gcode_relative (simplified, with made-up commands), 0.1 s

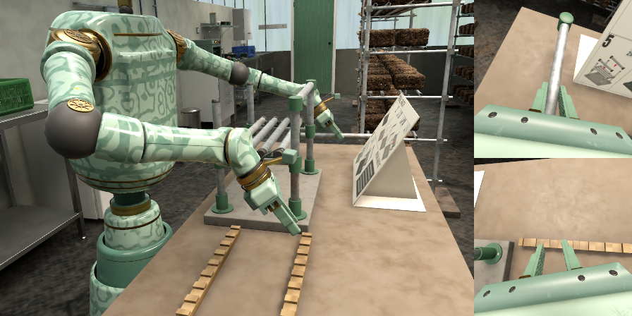R 554 -254 102, 54 14 -83, 26 -97 0, 33. L 624 560 86, 63 3 -78, 6 -100 0, 21. Base. Camera 662 -981 483, -28 91 -30, 96 28 -4

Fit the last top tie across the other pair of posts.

T2 G91 G1 X-2.9 Y-0.9 Z24.1 A-0.1 B0.0 C-0.7 S0.2
